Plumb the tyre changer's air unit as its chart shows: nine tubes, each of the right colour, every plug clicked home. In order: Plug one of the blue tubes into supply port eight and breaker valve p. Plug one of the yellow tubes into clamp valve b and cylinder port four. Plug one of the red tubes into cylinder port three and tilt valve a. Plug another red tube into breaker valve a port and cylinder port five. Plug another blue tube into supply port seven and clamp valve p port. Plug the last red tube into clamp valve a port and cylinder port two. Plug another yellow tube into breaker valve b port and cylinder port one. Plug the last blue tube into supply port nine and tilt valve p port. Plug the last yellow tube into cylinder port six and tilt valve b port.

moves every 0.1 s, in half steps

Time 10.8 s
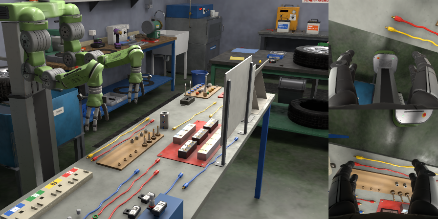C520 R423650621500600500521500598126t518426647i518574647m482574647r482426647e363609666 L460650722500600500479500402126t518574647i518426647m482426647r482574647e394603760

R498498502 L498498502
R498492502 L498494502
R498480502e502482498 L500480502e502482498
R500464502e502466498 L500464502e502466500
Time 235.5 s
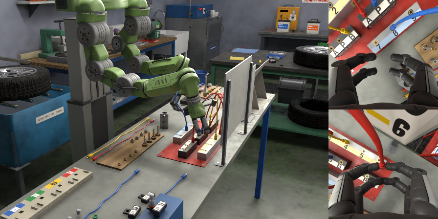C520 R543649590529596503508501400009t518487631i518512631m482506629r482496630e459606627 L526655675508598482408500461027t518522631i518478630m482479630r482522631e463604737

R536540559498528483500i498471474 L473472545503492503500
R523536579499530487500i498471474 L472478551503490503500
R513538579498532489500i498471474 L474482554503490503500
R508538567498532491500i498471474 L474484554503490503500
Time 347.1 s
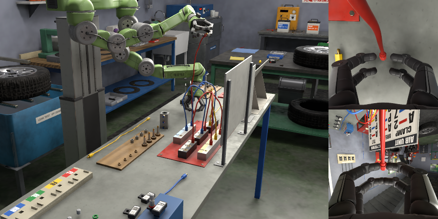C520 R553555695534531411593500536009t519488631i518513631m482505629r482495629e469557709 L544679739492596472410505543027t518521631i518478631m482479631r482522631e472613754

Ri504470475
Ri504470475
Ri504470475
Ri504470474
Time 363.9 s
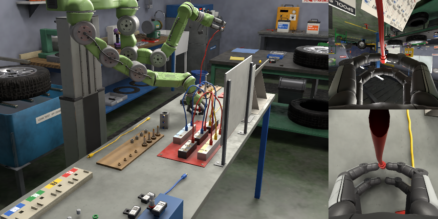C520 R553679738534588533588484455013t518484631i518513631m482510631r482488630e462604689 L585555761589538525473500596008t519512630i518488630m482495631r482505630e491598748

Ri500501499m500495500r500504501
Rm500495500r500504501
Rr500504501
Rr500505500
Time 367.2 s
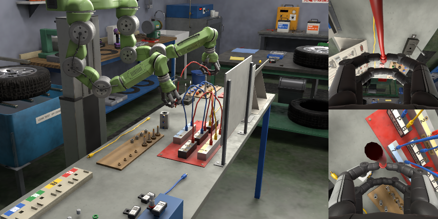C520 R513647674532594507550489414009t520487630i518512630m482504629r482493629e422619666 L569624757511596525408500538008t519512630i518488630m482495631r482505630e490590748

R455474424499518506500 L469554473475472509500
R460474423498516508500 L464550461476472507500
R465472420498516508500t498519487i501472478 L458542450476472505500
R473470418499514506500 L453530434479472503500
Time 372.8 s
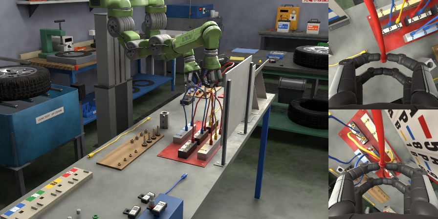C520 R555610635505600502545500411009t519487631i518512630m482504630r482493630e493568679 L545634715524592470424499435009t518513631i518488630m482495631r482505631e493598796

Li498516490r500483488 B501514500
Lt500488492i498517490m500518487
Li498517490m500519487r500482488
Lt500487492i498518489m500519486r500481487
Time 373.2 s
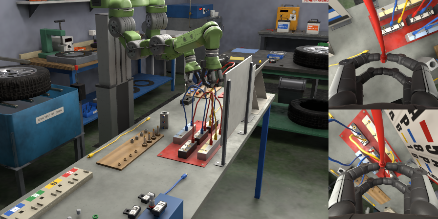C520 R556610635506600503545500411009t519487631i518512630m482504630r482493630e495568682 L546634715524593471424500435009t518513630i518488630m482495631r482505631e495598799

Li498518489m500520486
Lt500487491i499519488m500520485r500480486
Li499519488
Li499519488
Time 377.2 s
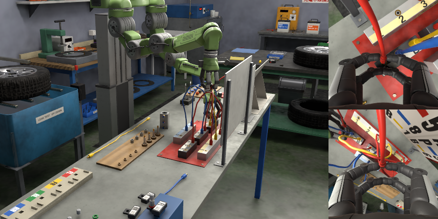C520 R552611631500600500523500403009t519487631i518512630m482504630r482493630e495566682 L571670687520591463411500453008t518512630i518488630m482495631r482505631e515603774

L494506509504500501500
L490500516511500507500
L489500522518500510500t501483488i500525482m500526478r500474479
Ri501486491 L488502524526500514500t501481486i500528479m500528475r500472476
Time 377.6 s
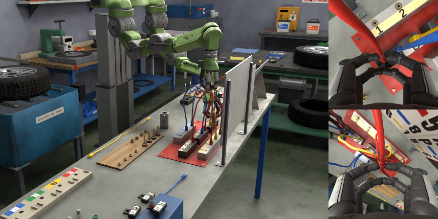C520 R551611631500600500523500403009t519487631i518512630m482504630r482493630e495566682 L569670690515595471411500453000t519507627i518494627m482495631r482505631e516601773

L489502522529500515500t500481486i500529478m500529474r500471475
Ri501486491 L496492509529500515500t499487492i500521485m500528475r500472475
Ri501486491 L497492505526500514500
Ri501486491 L500492502515500507500t500486491i500521484
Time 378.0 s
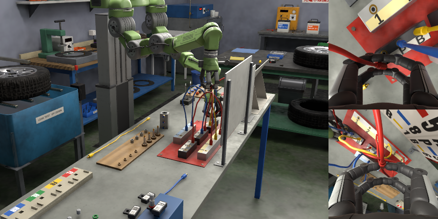C520 R552611631500600500523500403009t519487631i518512630m482504630r482493630e495566682 L568670692505599490411500453000t518506627i518496627m482495631r482505630e522590762

Ri501486491 Li500522482
Ri501486491 Lt500486490i500522482
Ri501486492 Lt500486490
Ri501487492 Lt500487490i500521483m500527476r500473476
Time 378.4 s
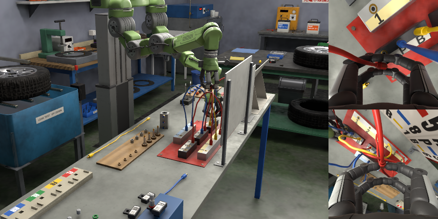C520 R552611631500600500523500403009t519487631i518512631m482504630r482493630e495566682 L568670692505599491411500453000t518505627i518495628m482495631r482505630e523588761

Ri501486491 Lt500493494i500514489m500519483r500481484
Ri501486491 Lt500505499i500499498m500501494r500499494
Ri501486491 Lt500514503i500485503m500486500r500514500
Ri501486491 Lt500515504i500482504m500483501r500517501
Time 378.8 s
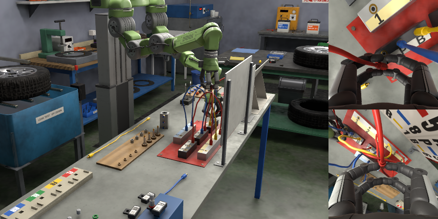C520 R552611631500600500523500403009t519487631i518512631m482504630r482493630e495566682 L568670692505599491411500453008t518514628i518490628m482490629r482510628e523588761

Ri501486491 Lt500511503i500485504
Ri501486491 Lt500504501
Ri501486491 Lr500502500
Ri501486491 Lt500499500
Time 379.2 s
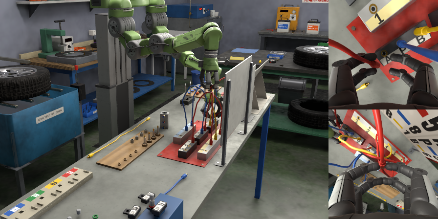C520 R552611631500600500523500403009t519487631i518512631m482504630r482493630e495566682 L568670692505599491411500453026t518521631i518479631m482478631r482521630e523588761

Ri501486491 Li500501500m500501500r500499500
Ri502486491 Lm500502500
Ri502486491 Li500502500m500503500
Ri502486491 Li500502500r500499500
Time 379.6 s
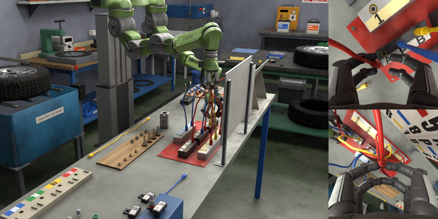C520 R552611631500600500523500403009t519487631i518512631m482504630r482493630e495566682 L568670692505599491411500453024t518520630i518480631m482480631r482521630e523588761

Ri502486491 Lt500499500i500501500m500502500
Ri502486491 Lr500499500
Ri502486491
Ri502486491 L497498505
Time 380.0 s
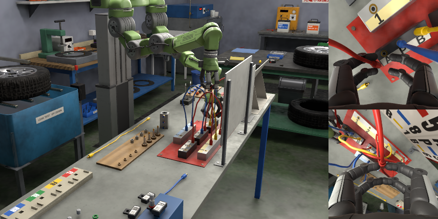C520 R552611631500600500523500403009t519487631i518512631m482504630r482493630e495566682 L568670692505599491411500453022t518519630i518481631m482481631r482520630e523588761

Ri502486491
Ri502486491
Ri502486491
Ri502486491
Ri502486491
Ri502486491
Ri502486491
Ri502486491
Ri502486491
Ri502486491
Ri502486491
Ri502486491
Ri502486491
Ri502486491
Ri502486492
Ri502486492
Ri502486491
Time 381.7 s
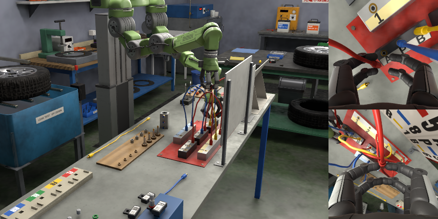C520 R552611631500600500523500403009t519487631i518512631m482504630r482493630e495566682 L568670692505599491411500453022t518519630i518481631m482481631r482520630e523589761

Ri502486491
Ri502486491
Ri502486491
Ri502486491
Ri502486491
Ri502486491
Ri502486491
Ri502486491
Ri502486491
Ri502486491
Ri502486491
Ri502486491
Ri502486491
Ri502486491
Ri502486491
Ri502486491
Ri502486491
Ri502486491
Ri502486491
Ri502486491
Ri503486491
Ri503486491
Ri503486491
Ri503486491
Ri503486491
Ri503486491
Ri503486491
Ri503486491
Ri503486491
Ri503486491
Ri503486491
Ri503486491
Ri503486491
Ri503486491
Ri503486491
Ri503486491
Ri503486491
Ri503486491
Ri503486491
Ri503486491
Ri503486491
Ri503486491
Ri503486491
Ri503486491
Ri503486491
Ri503486491
Ri503486491 Lt500503500i500497500m500496500r500503500
Ri503486491 Lt500509500i500491500m500491500r500508500
Ri503486491 Lt500512500i500487500m500487500r500512500
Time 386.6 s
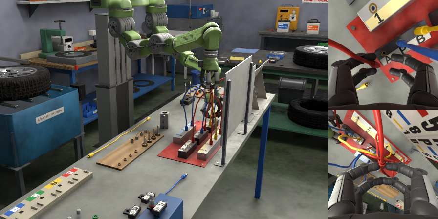C520 R552611631500600500523500403009t519487631i518512631m482504630r482493630e495566682 L568670692505599491411500453032t518524631i518476631m482476631r482524630e523589761

Ri503486491 Lt500510500m500489500
Ri503486491 Li500494500m500492500
Ri503486491 Lm500497500
Ri503486491
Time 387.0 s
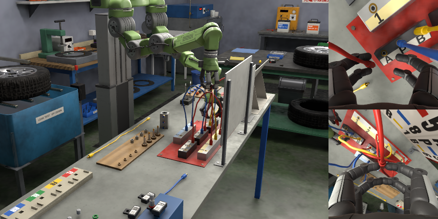C520 R552611631500600500523500403009t519487631i518512631m482504630r482493630e495566682 L568670692505599491411500453048t518532631i518468631m482467631r482532630e523589761

Ri503486491 Lm500501500
Ri503486491 L497496505
Ri503486491 L497496514
Ri503486491 L494498525e494522519
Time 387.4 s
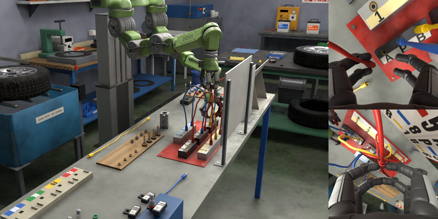C520 R552611631500600500523500403009t519487631i518512631m482504630r482493630e495566682 L568670694505599491411500453048t518532631i518468631m482468631r482532630e522589762

Ri503486491 L489500539498500500500e484540535
Ri503486491 L485500548e477544546
Ri503486491 L484502552497500497500e475536550
Ri503486491 L482504551497500497500
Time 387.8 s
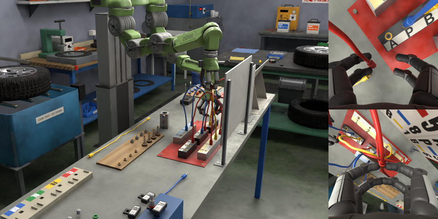C520 R552610631500600500523500403009t519487631i518512631m482504630r482493630e495565682 L565670703507599489411501454048t518532631i518468631m482468631r482532630e517598772

Ri503486491 L480506551495500497500
Ri503486491 L481506549494500499500
Ri504487491 L485504540496500499500
Ri504487491 L490502528
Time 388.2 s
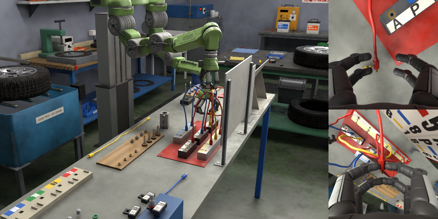C520 R551611631500600500523500403009t519487631i518512631m482504630r482493630e495565682 L561671712508599485411500453048t518532631i518468631m482468631r482532630e511604783

Ri504487491 L495502515
Ri504487492 L499500506500500500500
Ri504487492
Ri504487492
Ri504487492 L497498503
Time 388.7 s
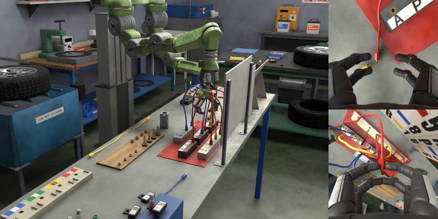C520 R552611631500600500523500403009t519487631i518512630m482504630r482493630e495565682 L561672712508599485412500453048t518532631i518468631m482468631r482532630e510605784

Ri504487492
Ri504487492
Ri504487492
Ri504487492
Ri504487492
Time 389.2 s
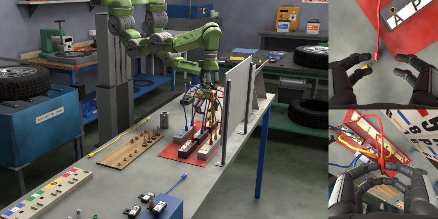C520 R552611631500600500523500403009t519487631i518512630m482504630r482493630e495565682 L561671713508599485411500453048t518532631i518468631m482468631r482532630e510605784

R500494508500496500500i504487492 L499496506t500494500i500506500m500506500r500494500
R507488516500490502500i504487492 L498492510t500489500i500510500m500510500r500490500
R512480527497482505500i504487492 L497488516t500495499i500509497m500509497r500491498
R519474535496474507500i504487492 L493484521t500498500i500502500m500502500r500499501
